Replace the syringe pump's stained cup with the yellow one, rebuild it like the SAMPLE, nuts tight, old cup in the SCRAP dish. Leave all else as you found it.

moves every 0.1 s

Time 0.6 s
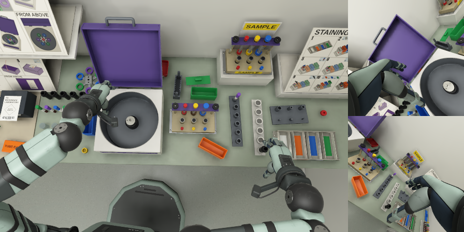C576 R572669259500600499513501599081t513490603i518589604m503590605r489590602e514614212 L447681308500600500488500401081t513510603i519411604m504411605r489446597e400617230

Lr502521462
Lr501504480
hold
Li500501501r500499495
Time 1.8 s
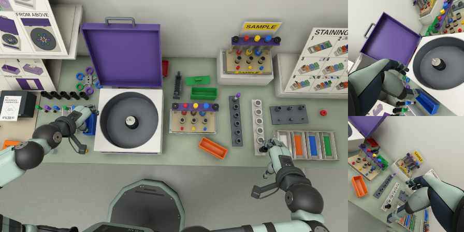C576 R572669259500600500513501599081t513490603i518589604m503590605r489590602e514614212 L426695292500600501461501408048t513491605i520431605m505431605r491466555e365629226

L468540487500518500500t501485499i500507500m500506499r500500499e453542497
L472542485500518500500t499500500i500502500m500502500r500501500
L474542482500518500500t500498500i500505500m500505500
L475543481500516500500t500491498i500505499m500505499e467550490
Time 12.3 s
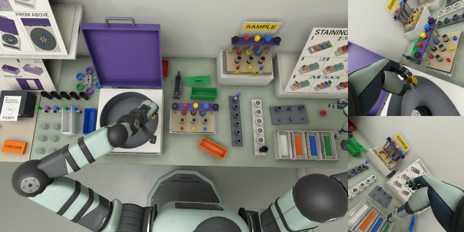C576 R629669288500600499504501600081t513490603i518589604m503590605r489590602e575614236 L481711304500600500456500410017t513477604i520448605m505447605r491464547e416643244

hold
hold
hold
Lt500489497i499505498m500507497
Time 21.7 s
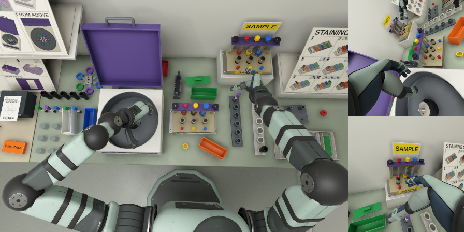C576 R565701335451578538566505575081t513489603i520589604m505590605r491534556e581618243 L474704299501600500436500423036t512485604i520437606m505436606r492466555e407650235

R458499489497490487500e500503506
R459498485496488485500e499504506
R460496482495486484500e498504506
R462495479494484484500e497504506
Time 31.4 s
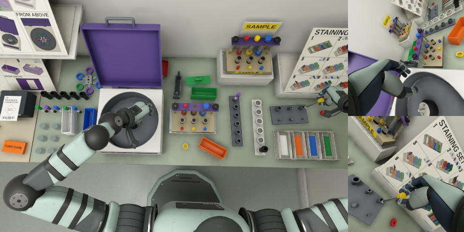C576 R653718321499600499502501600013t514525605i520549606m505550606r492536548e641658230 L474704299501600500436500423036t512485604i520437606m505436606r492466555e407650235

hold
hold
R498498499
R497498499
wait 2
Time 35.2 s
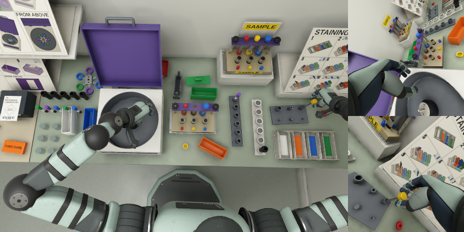C576 R652726322499600498502502600024t512519605i520555606m506557606r492536549e642662232 L474704299501600500436500423036t512485604i520437606m505436606r492466555e407650235

Rt500499499r500499505
Ri500502500r500499504
Rr500499503
R499494499
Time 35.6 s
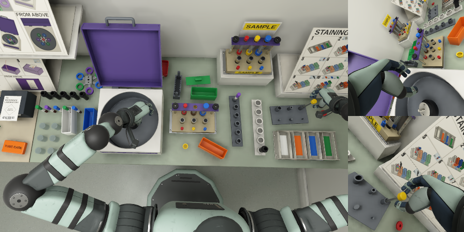C576 R652726322499600498502502600030t513518604i520561605m506560605r492534554e642662232 L474704299501600500436500423036t512485604i520437606m505436606r492466555e407650235

R499486499i500499500r500500501
R494482499
R485483498
R471486498
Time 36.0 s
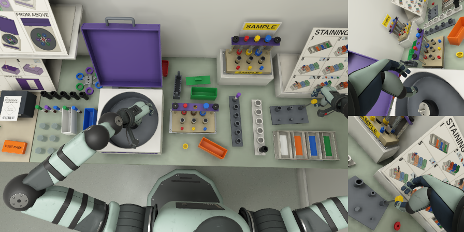C576 R649720322499600498502502600030t513518604i520560605m506561605r492534555e641659231 L474704299501600500436500423036t512485604i520437606m505436606r492466555e407650235

R457488497
R448489497
R444490497
R443491497
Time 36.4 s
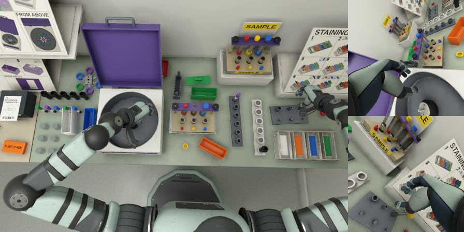C576 R628716321500600498502502600030t513518604i520560605m506561605r492534555e640655231 L474704299501600500436500423036t512485604i520437606m505436606r492466555e407650235

R442492496500500501500e490488512
R442493496e487487516
R443494497e483484519
R443494497
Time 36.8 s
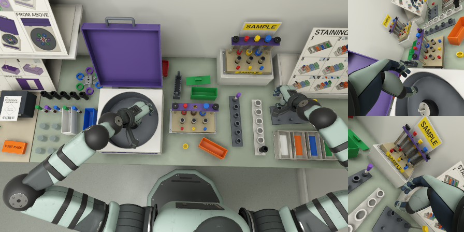C576 R603713320499600499502501600030t513518604i520560605m506561605r492534555e634649237 L474704299501600500436500423036t512485604i520437606m505436606r492466555e407650235

R443495496
R443495496
R443495496
R444496497
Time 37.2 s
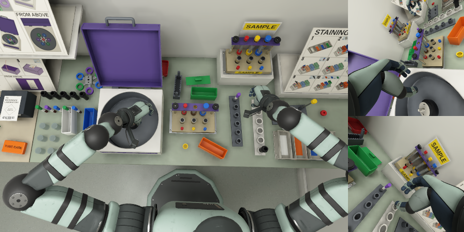C576 R578711319500600499502501600030t513518604i520560605m506561605r492534555e621640247 L474704299501600500436500423036t512485604i520437606m505436606r492466555e407650235

R444496497e462488523
R444497496
R444497496
R444497496
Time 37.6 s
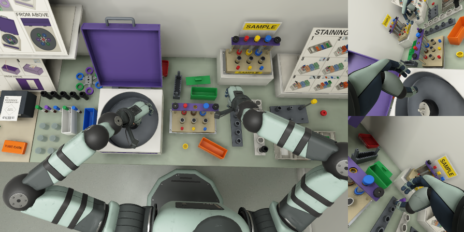C576 R554709318500600499503501600030t513518604i520560605m506561605r492534555e603634256 L474704299501600500436500423036t512485604i520437606m505436606r492466555e407650235

R444498497
R444499497
R444500497e452502512
R449501497
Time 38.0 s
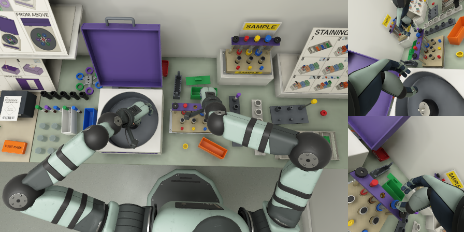C576 R529709316500600499503501600030t513518604i520560605m506561605r492534555e581633261 L474704299501600500436500423036t512485604i520437606m505436606r492466555e407650235

R456504497
R469506497
R484509498
R496508499
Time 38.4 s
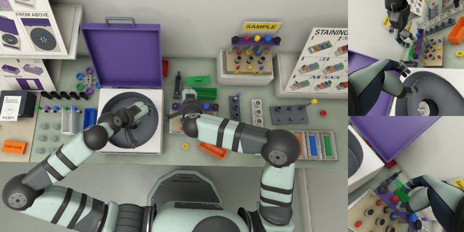C576 R514712316500600499503501600030t513518604i520560605m506561605r492534555e567635263 L474704299501600500436500423036t512485604i520437606m505436606r492466555e407650235

hold
hold
hold
R500499499
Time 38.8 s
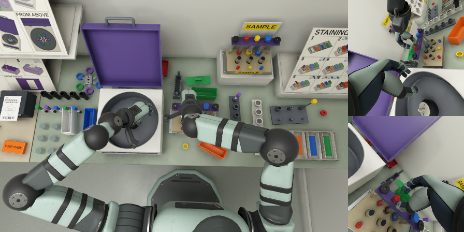C576 R514713316499600499503501600030t513518604i520560605m506561605r492534555e567636263 L474704299501600500436500423036t512485604i520437606m505436606r492466555e407650235

R501501498501499501500t500502500i500498500m500498500
R502504498t500504500
R503507498t500501500m500499500
R502510498t500501500i500499500
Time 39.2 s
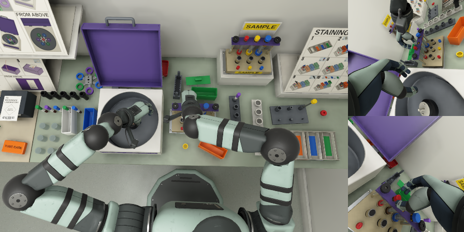C576 R515715315499600500502500600025t513521604i520558605m506559605r492534555e568636264 L474704299501600500436500423036t512485604i520437606m505436606r492466555e407650235

R501510499m500499500
R500509499
R501507499
hold
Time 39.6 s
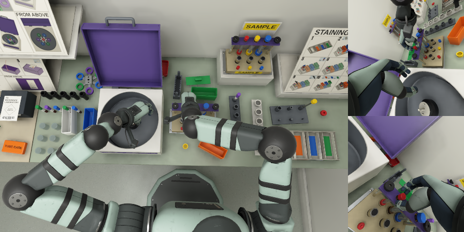C576 R514719315499600500502500600025t513520604i520558605m506558605r492534555e567638265 L474704299501600500436500423036t512485604i520437606m505436606r492466555e407650235

hold
hold
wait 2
R502500499
hold
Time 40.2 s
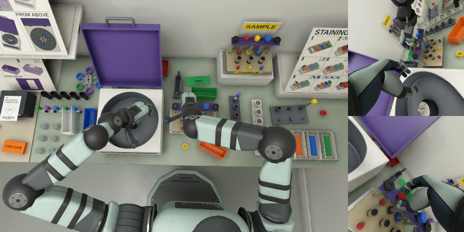C576 R515720315499600500502500600025t513520604i520558605m506558605r492534555e567638265 L474704299501600500436500423036t512485604i520437606m505436606r492466555e407650235

R502499499
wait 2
Rt500501500i500498500m500499500
Rt500504500i500495500m500496500
Ri500495500m500496500
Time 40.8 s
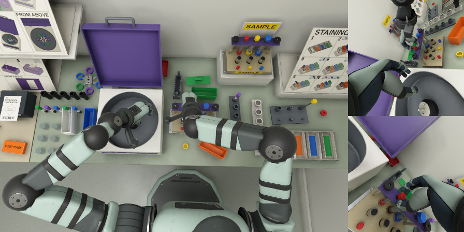C576 R515719316499600500502500600022t513522604i520556605m506557605r492534555e567638265 L474704299501600500436500423036t512485604i520437606m505436606r492466555e407650235

Rt500504500i500494500m500496500
Rt500504500i500494500m500495500
Ri500494500
Rt500501500i500494499m500495500
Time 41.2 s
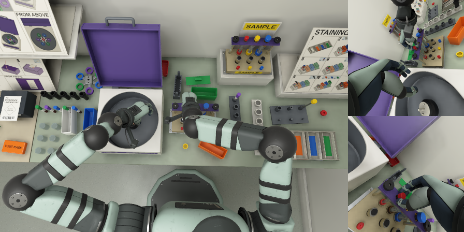C576 R515719316499600500502500600013t513525604i520550606m506551605r492534555e567638265 L474704299501600500436500423036t512485604i520437606m505436606r492466555e407650235

Rt500499500i500499499m500495500
Rt500499500m500495500
Rt500502500i499498500m499500500
Rt501508499i499496500m500499499
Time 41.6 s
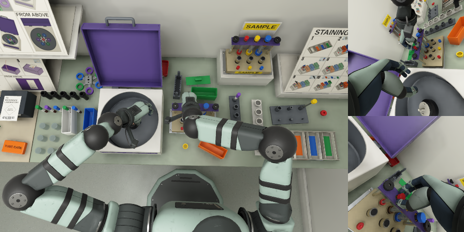C576 R515719316499600500502500600012t512523605i520548605m505548606r492534555e567638265 L474704299501600500436500423036t512485604i520437606m505436606r492466555e407650235

Rt501508498i499496499r500500498
R501498499i499496499m500497499
R501489499r500500497
R501476499t500506499i499495499
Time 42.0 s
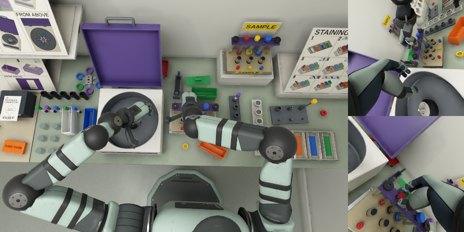C576 R515718316499600500502500600011t513525604i520548606m505548606r492534553e568637264 L474704299501600500436500423036t512485604i520437606m505436606r492466555e407650235

R502461499r500500498
R502451498
R502452498e504484486
R505459499t501507498r500501499
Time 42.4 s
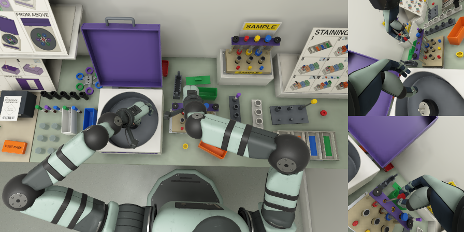C576 R515699315499600500502500600011t512525605i520547606m505548606r492534551e570629258 L474704299501600500436500423036t512485604i520437606m505436606r492466555e407650235

R518468500
R532475501
R546483501
R554489501
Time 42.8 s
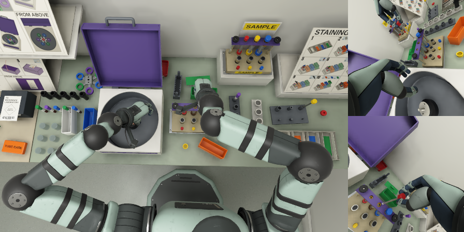C576 R527688316498600500502500600010t512525605i520547606m505548606r492535550e581625253 L474704299501600500436500423036t512485604i520437606m505436606r492466555e407649235

R558493501
R557496501e546506490
R557499502e544510490
R557502502e541511488
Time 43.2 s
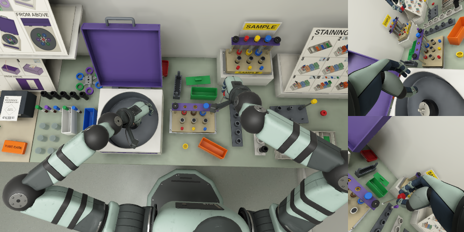C576 R552686317498600500502501600010t512525605i520547606m505548606r492535550e601627248 L474704299501600500436500423036t512485604i520437606m505436606r492466555e407650235

R557503501e540513486
R557504501e537515486
R557505501500500499500e534516486
R557506502
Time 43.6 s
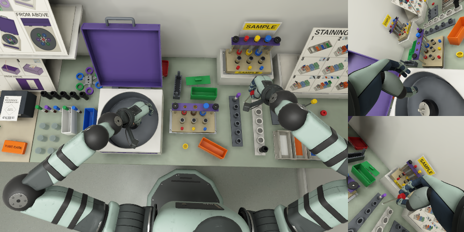C576 R577689319499600499502501600010t512525605i520547606m505548606r492535550e618633242 L474704299501600500436500423036t512485604i520437606m505436606r492466555e407650235

R556508502t501508498i499495498r500500499
R555510502500501500500t501507499
R555511501
R555512501t501508498m500497498
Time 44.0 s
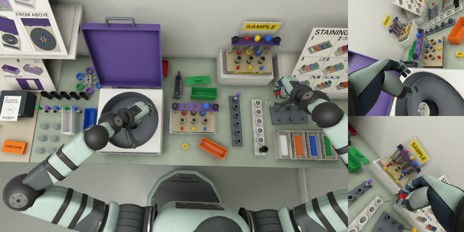C576 R601693320498600499502501600010t512525605i520547606m505548606r492535550e630641235 L474704299501600500436500423036t512485604i520437606m505436606r492466555e407650235

R554515501t501509497r500501499
R553517502
R552521502t501508498e514522495
R549525501
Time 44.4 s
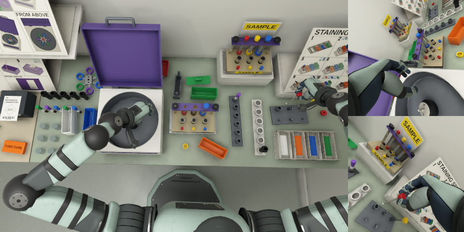C576 R624701321498600499502501600010t512525604i520547606m505548605r492536549e637650231 L474704299501600500436500423036t512485604i520437606m505436606r492466555e407650235

R541531500
R530533500
R517528500t502507498m500497499
R505520499t502506499
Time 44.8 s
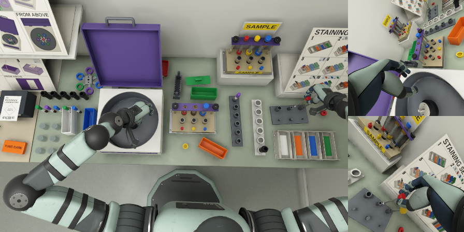C576 R638715322498600499502501600010t512525605i520547606m505548605r492536549e641658230 L474704299501600500436500423036t512485604i520437606m505436606r492466555e407650235

R500510499r500499501
hold
Ri500496499m500498500
hold
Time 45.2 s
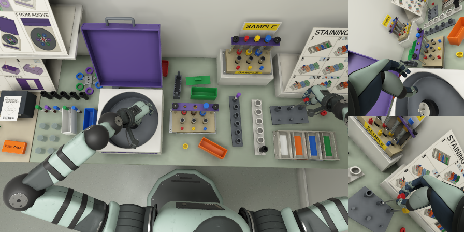C576 R638717322498600499502501600011t512524605i520547606m506548605r492535550e641659230 L474704299501600500436500423036t512485604i520437606m505436606r492466555e407650235

hold
hold
R498499499
R497499499
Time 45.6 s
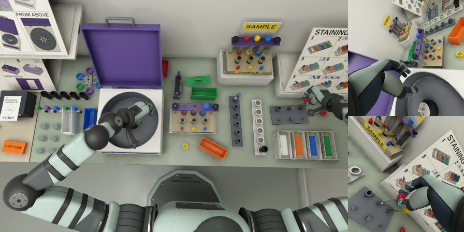C576 R638717322498600499502501600010t513525605i521547606m506548606r492535550e641659230 L474704299501600500436500423036t512485604i520437606m505436606r492466555e407650235

hold
hold
hold
R500500500
R501501501
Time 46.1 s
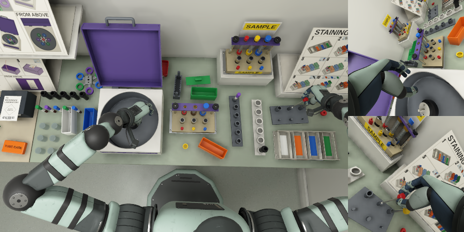C576 R638718322498600499502501600010t513525605i521547606m506548606r492535550e641659231 L474704299501600500436500423036t512485604i520437606m505436606r492466555e407650235

R501502500
R500502499
R499502499
R499501499
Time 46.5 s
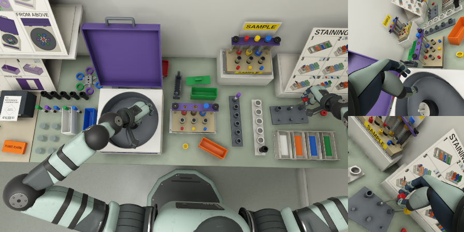C576 R638719323498600499502501600010t513525605i521547606m506548606r492535550e641659231 L474704299501600500436500423036t512485604i520437606m505436606r492466555e407650235

R499501499
R499501499
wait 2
R500499499
hold
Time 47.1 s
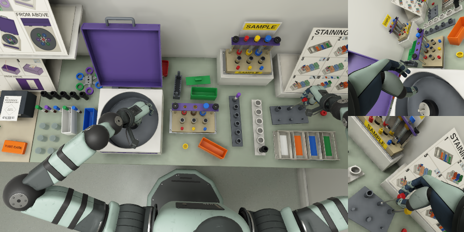C576 R638719323498600499502501600010t513525605i521547606m506548606r492535550e641659231 L474704299501600500436500423036t512485604i520437606m505436606r492466555e407650235

R500500498
R499503496502500499500
R499506495504500499500
R499509496
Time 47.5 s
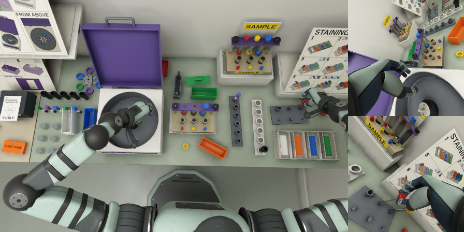C576 R638722322499600502502498600010t513525605i521547606m506548606r492535550e643661229 L474704299501600500436500423036t512485604i520437606m505436606r492466555e407650235

R499512498
R499511499
R499508500
hold
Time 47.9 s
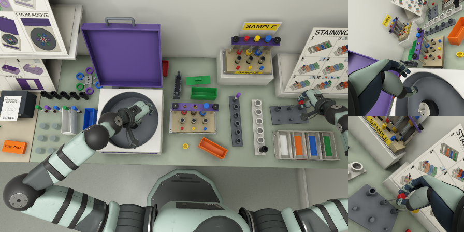C576 R638726322499600502502498600010t513525605i521547606m506548606r492535550e643663229 L474704299501600500436500423036t512485604i520437606m505436606r492466555e407650235

R500500498
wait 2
Rt501505499i499497499
Rt500502500i500499500m500499500
Rt500499500i500501500m500501500
hold
Rt500499500i500501500m500501500
Rt500499500i500501500m500502500
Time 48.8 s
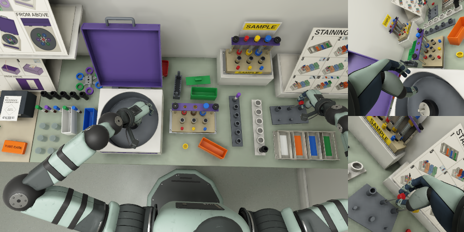C576 R638726321499600502502498600013t512523605i521548606m506549606r492535550e643663229 L474704299501600500436500423036t512485604i520437606m505436606r492466555e407650235

Rt500497500i500503500m500503500
Rt500494499i499508499m500508499r500499502
Rt500492499i499512499m500510499r500499504
Ri499511500m500509500r500499504
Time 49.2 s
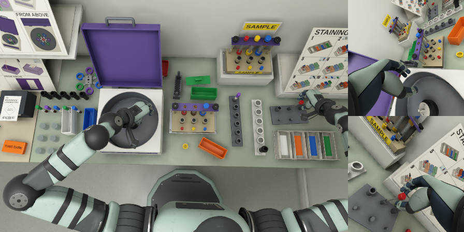C576 R638726321499600502502498600028t512517604i520557605m506558605r492534552e643663229 L474704299501600500436500423036t512485604i520437606m505436606r492466555e407650235

Rt500497500i500507500r500500503
Rt501500500r500500502
R499497499t500502501
R499490499r500500501
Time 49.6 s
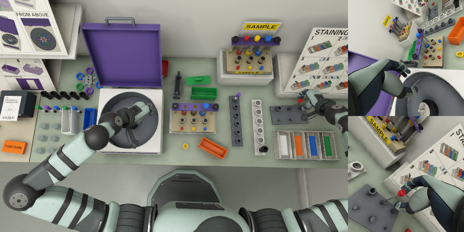C576 R638725321499600502502498600033t512516605i520562605m506561606r492534555e643663229 L474704299501600500436500423036t512485604i520437606m505436606r492466555e407650235

R498483499t500501500
R492483499
R483485498
R469486497
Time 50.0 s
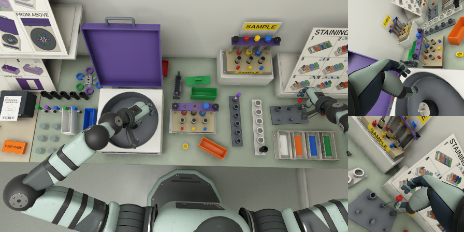C576 R633719321499600502502498600032t512517604i520562605m506561606r492534555e643660228 L474704299501600500436500423036t512485604i520437606m505436606r492466555e407650235

R458486497
R451488497e492489511
R447490496499500501500
R447492496
